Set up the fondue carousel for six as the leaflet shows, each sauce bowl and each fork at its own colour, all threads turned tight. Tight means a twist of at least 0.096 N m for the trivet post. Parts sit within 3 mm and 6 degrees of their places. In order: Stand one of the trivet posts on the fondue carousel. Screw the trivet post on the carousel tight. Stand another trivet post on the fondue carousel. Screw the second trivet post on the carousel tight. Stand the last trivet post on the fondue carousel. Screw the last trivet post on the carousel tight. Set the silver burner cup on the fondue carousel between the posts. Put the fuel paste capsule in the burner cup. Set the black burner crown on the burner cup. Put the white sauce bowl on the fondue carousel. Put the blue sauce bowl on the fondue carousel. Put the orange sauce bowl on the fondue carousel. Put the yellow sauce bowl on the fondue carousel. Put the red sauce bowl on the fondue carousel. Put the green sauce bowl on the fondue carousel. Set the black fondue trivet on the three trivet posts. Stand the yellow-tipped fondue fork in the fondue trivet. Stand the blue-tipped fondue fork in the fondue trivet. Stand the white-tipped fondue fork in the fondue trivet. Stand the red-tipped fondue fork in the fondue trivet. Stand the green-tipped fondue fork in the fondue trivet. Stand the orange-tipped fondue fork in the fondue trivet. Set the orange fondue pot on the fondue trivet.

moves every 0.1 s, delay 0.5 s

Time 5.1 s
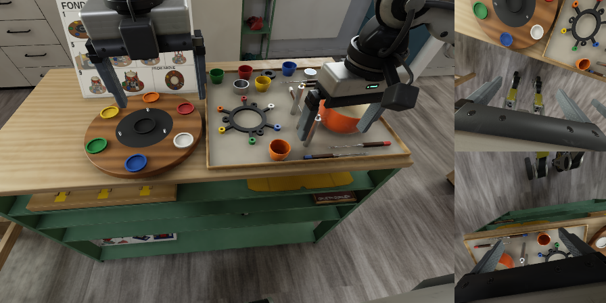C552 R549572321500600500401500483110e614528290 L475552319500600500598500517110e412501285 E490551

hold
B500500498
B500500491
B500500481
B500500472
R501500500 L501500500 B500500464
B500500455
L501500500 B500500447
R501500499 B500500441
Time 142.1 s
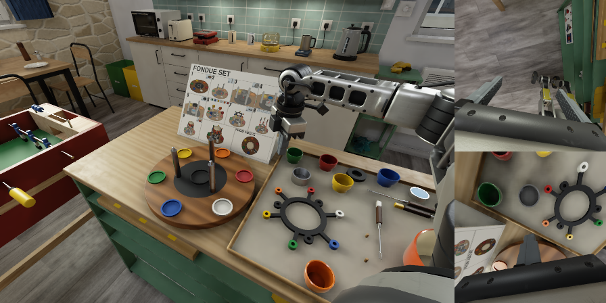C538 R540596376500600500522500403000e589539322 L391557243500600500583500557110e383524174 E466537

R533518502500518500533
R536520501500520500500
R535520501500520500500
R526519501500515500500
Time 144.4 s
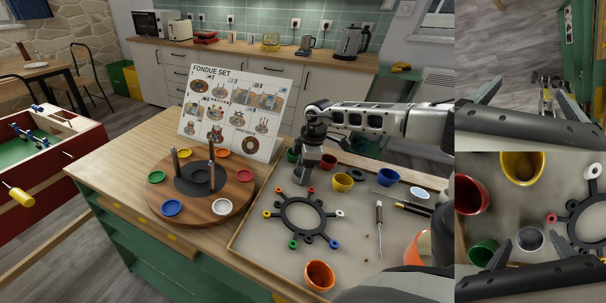C538 R560620376500600500485500401076e595541317 L391557243500600500583500557110e384524174 E466537

R500500500500500500460
R500500500500500500490
R500500500500500500490
R500500500500500500490
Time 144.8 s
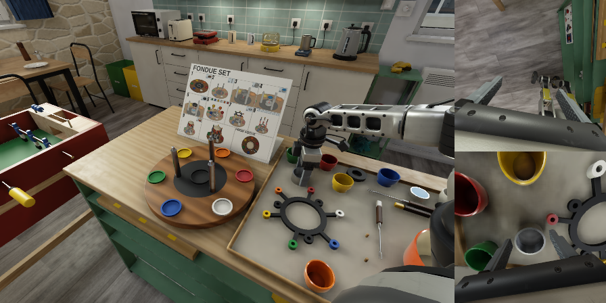C538 R561620376500600500485500401074e595541317 L391557243500600500582500557110e384524174 E466537

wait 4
R500491500
R497481500
R484473500500498501500
R469471499500496500500
R457472499500492500500
R450474499499490500500
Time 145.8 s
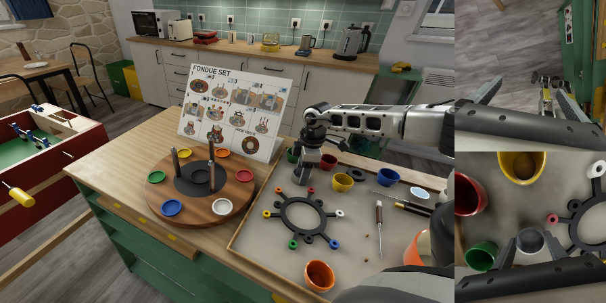C538 R561620376500600500485500401057e595541317 L391557243500600500583500557110e384524174 E466537

R446477499499488500500
R445478499500486500500e470500520
R444479499500487500500e466498520
R444479499500489500500
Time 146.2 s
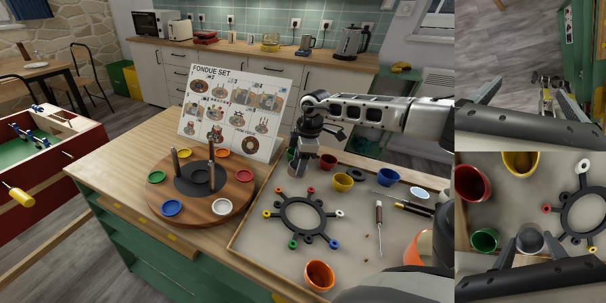C538 R551609376500600500489500401057e592540320 L391557243500600500582500557110e384524174 E466537

R444481499500489501500
R445483499500488501500
R444489499500485500500
R443498499501483500500
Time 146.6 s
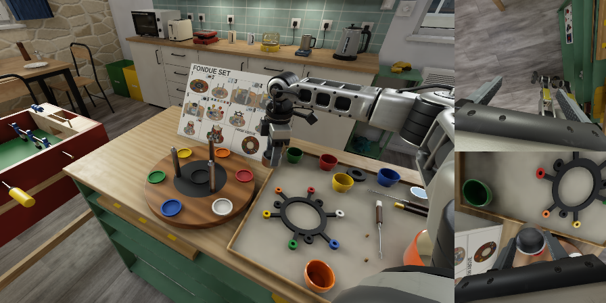C538 R525598376500600500510500401057e579541328 L391557243500600500582500557110e384524174 E466537

R447514499501485500500
R455529499500488501500
R468539499500490501500
R480540500501491501500
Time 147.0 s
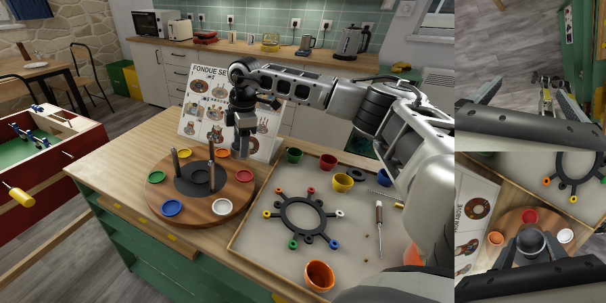C538 R504591375500600499526499403057e560540335 L391557243500600500583500557110e384524174 E466537

R491533500501495500500
R498523500500498500500
R500511500
hold
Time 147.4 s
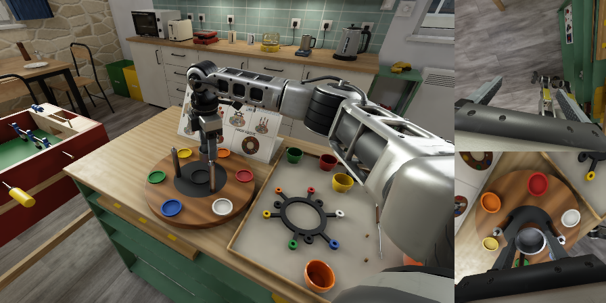C538 R481601375500600499547499412057e542545336 L391558243500600500583500557110e384524174 E466537

R500500500
hold
hold
hold
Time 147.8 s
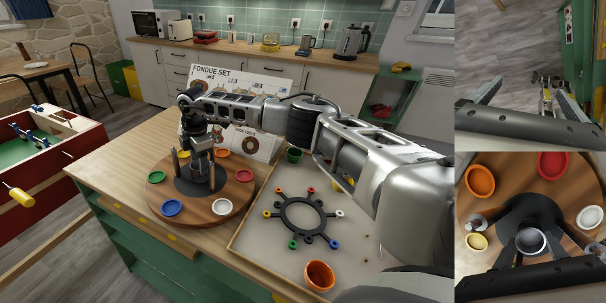C538 R479611375500600499552500414057e539549335 L391558243500600500583500556110e384524174 E466537

hold
R500500500
R501502501
R501504501
R500505500501500499500
R500505500
R500505500500500500500
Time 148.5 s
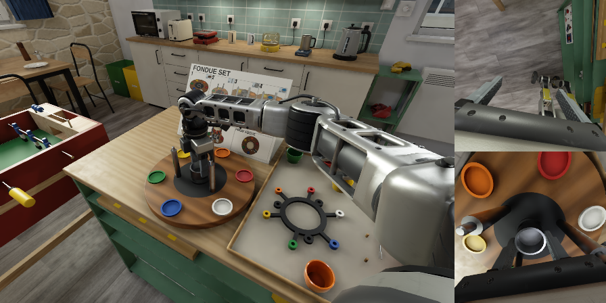C538 R479612375500600499552500414057e539549335 L391558243500600500582500557110e384524174 E466537

R500506500
R499506500
R500504500
hold
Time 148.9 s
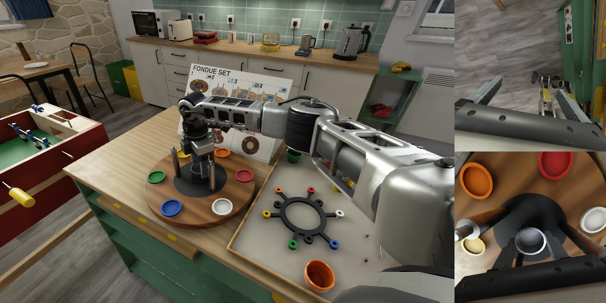C538 R479614375500600500552500414057e538550335 L391558243500600500582500557110e384524174 E466537

hold
hold
hold
R500500500
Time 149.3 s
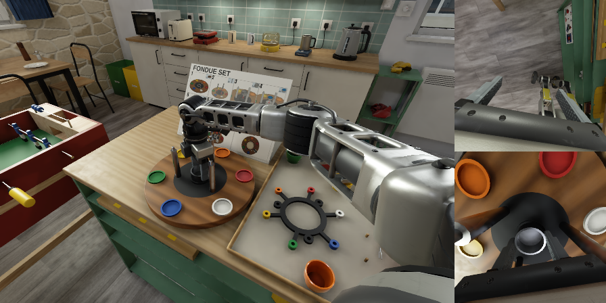C538 R479616375500600500552500414057e538551335 L391558243500600500583500557110e384524174 E466537

hold
hold
hold
R500500500500500500514
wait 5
R500491500
